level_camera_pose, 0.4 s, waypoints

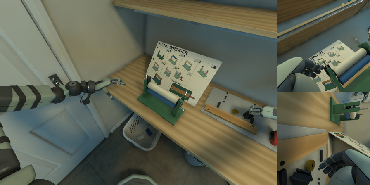R 635 520 314, 20 83 52, -93 0 36, 42, tips 13 12 105, 18 67 105, 3 67 105, -11 67 102. L -111 430 400, 67 74 5, -62 60 -50, 81, tips 13 10 103, 18 -89 104, 3 -89 105, -11 -90 102. Base. Camera 606, 0 74 67, 100 0 0
R659630329520583552407500536042t500500500i500500500m500500500r500500500 L472608350567574505438560450081t500500500i500500500m500500500r500500500 B500500500

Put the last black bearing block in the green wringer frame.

R659642332520583553406500534042
